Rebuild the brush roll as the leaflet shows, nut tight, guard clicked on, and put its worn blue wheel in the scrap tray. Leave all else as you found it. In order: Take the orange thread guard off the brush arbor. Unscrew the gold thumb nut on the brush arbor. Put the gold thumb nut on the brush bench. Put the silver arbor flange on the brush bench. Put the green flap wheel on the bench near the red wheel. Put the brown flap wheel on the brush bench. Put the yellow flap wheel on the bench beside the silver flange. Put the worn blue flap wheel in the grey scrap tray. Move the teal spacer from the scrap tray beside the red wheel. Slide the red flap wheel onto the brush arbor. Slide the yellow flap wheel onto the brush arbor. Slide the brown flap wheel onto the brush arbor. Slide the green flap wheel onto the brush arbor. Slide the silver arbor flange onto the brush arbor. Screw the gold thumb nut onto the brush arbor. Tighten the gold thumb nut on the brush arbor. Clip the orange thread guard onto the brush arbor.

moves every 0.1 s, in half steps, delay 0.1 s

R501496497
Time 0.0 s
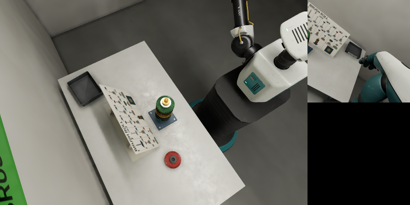C569 R533640440500600500414500450096t515488623i521606624m504606625r487607622l472604602e605649474

Rm500498500
Ri498500500m500481499r500489501l500498501
Ri496500500m500456485r500458494l502476507
Ri495500500m502445462r502437467l506446496
Rm502459456r503450448l507439468
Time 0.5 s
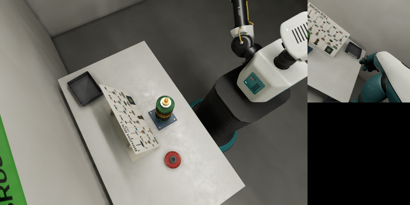C569 R533640441500600500414500450091t515488623i519605624m504584623r487590622l472597605e605649474

Ri498500500m502483469r502477457l505462455
Rl501489465
Rm500499494l500500486
Rt500501500i500499500m500500496r500501495l500501494
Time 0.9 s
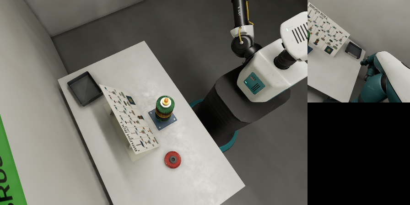C569 R534640441500600500414500450071t515488623i516605624m506544579r490539571l479538566e605649474

R500496496t500512501i500489501m500500497
R500494496t500514501i500488501
Rt500515501i500485501
Rt500513500i500486500
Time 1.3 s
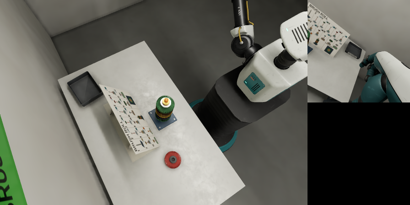C569 R533640441500600500414500450057t515498624i516595625m506544575r490540567l478539560e606648474

Rt500513500i500487500
Rt500513500i500488500
Rt500512500i500488500
Rt500510500i500490500
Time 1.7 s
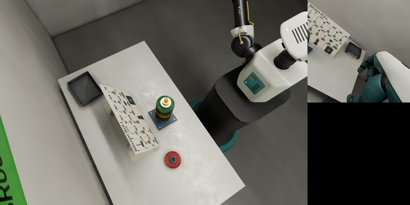C569 R533640441500600500414500450033t515514624i516579625m506544575r490540566l478539560e606648473

Rt500507500i500495500
R500494496t500502500i499497500
R500492493
Rt501509498i501489498m500500498r500500498l501500498
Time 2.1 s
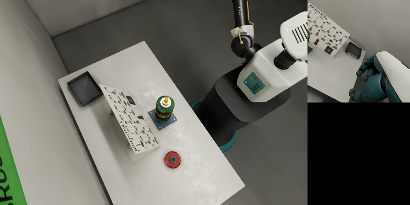C569 R533640440500600500414500450018t515523624i516570625m506544575r490540566l478539560e606648473

Rt500503499i500497499m500500499r500500499l501500499
Rt499500500i500501500m500500501
Rt499497501i499505501m500500501r500500501l500500501
hold
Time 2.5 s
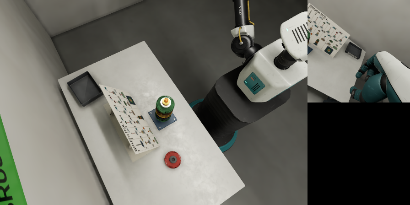C569 R533639440500600500414500450013t515527624i516566625m506544574r490540565l479539559e607647473

B498503502
B494509506
B489516512
B483523517
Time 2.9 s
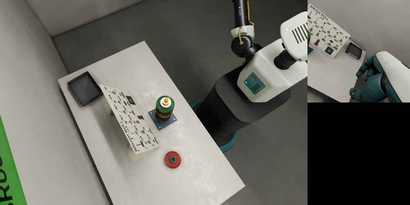C569 R534640439500600499414500449016t515525624i515568625m506544574r490540566l479539560e608646472

B478529521
B474534525
B471539529
B468543531
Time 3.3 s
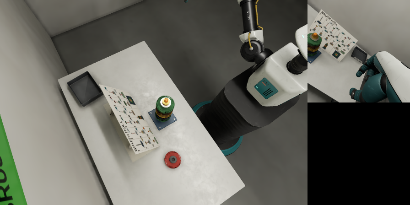C569 R544639425500600500417500444016t515525624i515568625m506544574r490540566l479539560e615646463

B466546533
B465547535
B464547536
B464547535
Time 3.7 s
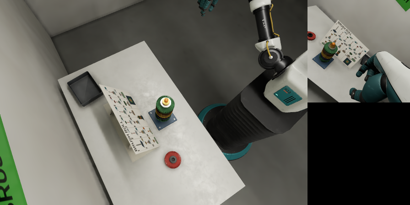C569 R561639406500600500423500436016t515525624i515568625m506544574r490540566l479539560e628646451

B466545533
B468542531
B471539528
B475534525
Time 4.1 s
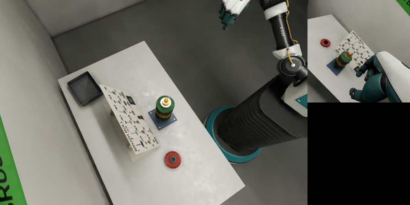C569 R580639388500600500430500428016t515525624i515568625m506544574r490540566l479539560e641647440

B479529521
B484522516
B489515511
B494508506
